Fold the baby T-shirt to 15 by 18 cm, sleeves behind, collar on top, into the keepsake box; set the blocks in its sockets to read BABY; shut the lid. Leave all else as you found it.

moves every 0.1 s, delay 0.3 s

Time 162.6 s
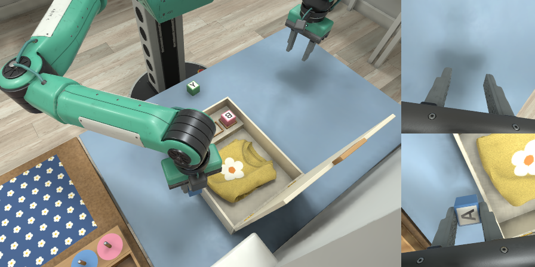C558 R496652311501600499593500538031e411609351 L571646414500600500430500572046e626588489

R503498515500483500500
R503499515500484500500
R503499515500484500500
R504498516500484500500
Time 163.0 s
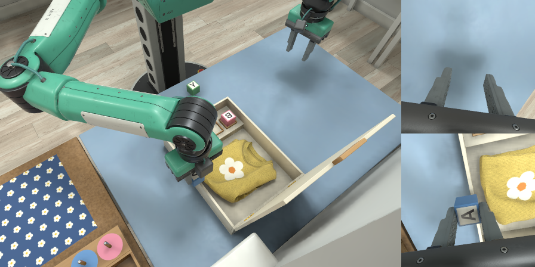C558 R497652317501600500580500560031e410609352 L571646414500600500430500572046e626588489

R504498516500484500500
R504499516500484500500
R504499516500484500500
R504498516500484500500
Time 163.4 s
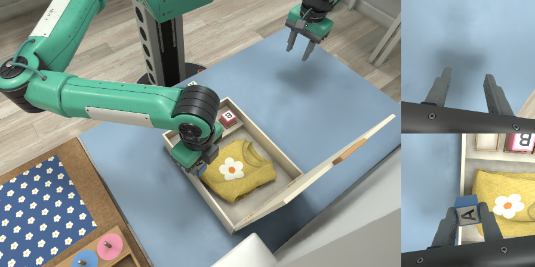C558 R498652323501600500565500576031e410609352 L571646414500600500430500572046e626588489

R504498516500484500500
R504499516500484500500
R504499516500483500500e504497499
R504499516500483500500
